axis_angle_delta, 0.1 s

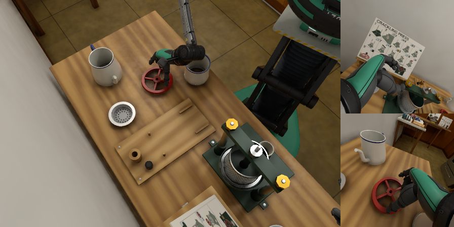R 359 -430 54, 31 -13 -94, -37 -93 1, 71, tips 15 -12 123, 16 106 124, 6 43 77, -10 40 66, -22 40 59. L 528 209 322, 15 -89 -42, -99 -17 0, 53, tips 14 -13 125, 23 -80 126, 6 -81 126, -10 -40 66, -21 -39 60. Base. Camera 791 -35 917, -33 -27 -91, -58 81 -3

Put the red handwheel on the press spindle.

right position: 0.1 0.0 -0.2; gripper: 6.5; thumb: 0.0 0.8 0.2; index: 0.0 -0.4 0.1; middle: 0.0 0.0 -0.2; ring: 0.0 0.0 0.0; little: 0.0 0.0 0.0
left position: 0.0 0.0 0.0
base: 0.0 0.0 0.0
